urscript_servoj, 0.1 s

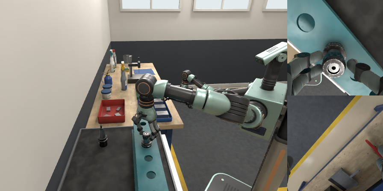R joints 57 0 58 0 -116 -90, 656 -237 843, 0 0 -100, 0 100 0, 126, tips 0 -75 146, 12 74 147, -12 74 147. L joints -4 121 64 -60 99 -23, 391 658 1105, 0 0 -100, 100 -1 0, 36, tips 0 27 145, 12 -26 146, -12 -26 146. Torso joints 567. Camera 14 1132 1594, 57 -69 -44, -77 -64 0
servoj([1.0031, 0.0005, 1.0141, -0.0005, -2.0167, -1.5711]) # right
rq_move(0) # right
set_thumb([0.000, -0.075, 0.146]) # right
set_index([0.012, 0.074, 0.147]) # right
set_middle([-0.012, 0.074, 0.147]) # right
servoj([-0.0723, 2.1060, 1.1156, -1.0534, 1.7269, -0.3987]) # left
rq_move(183) # left
set_thumb([0.000, 0.027, 0.145]) # left
set_index([0.012, -0.026, 0.146]) # left
set_middle([-0.012, -0.026, 0.146]) # left
set_torso([0.567])

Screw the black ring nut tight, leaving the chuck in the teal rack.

servoj([-0.0730, 2.1068, 1.1098, -1.0534, 1.7296, 0.0793]) # left
rq_move(181) # left
set_thumb([0.000, 0.028, 0.146]) # left
